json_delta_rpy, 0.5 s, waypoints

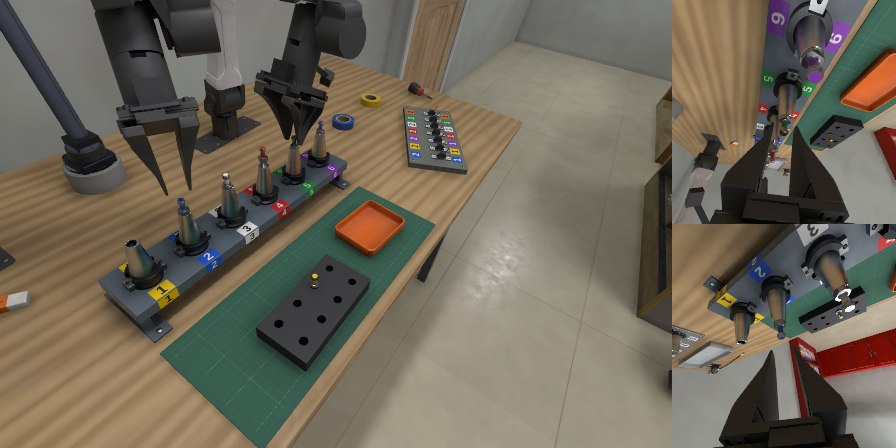R 332 -46 170, 52 -28 -81, 48 87 0, 26. L 351 195 144, 0 -43 -90, 100 -1 0, 26. Camera 686 -269 472, -32 65 -69, 85 52 9

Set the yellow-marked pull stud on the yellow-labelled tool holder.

{"right": {"position": {"x": 109.7, "y": 29.4, "z": -17.5}, "rotation": {"roll": 1.6, "pitch": 6.3, "yaw": 32.7}}, "left": {"position": {"x": -0.3, "y": -6.8, "z": 21.0}, "rotation": {"roll": 0.1, "pitch": 1.8, "yaw": 13.0}}}
